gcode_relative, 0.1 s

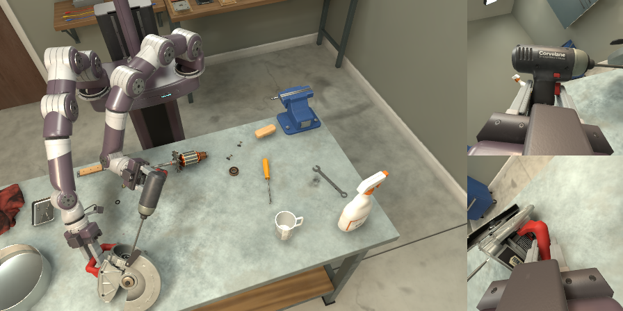R 673 -283 967, 59 11 -80, -31 -88 -35, 22. L 561 -39 1108, 80 59 7, 43 -49 -76, 51. Base. Camera 1210 42 2007, -60 16 -78, 30 95 -3

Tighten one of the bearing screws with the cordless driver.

T1 G91 G1 X0.0 Y0.0 Z0.0 A0.0 B0.0 C0.0 S0.1
T2 G91 G1 X0.5 Y-0.7 Z0.0 A0.0 B0.0 C0.0 S42.1
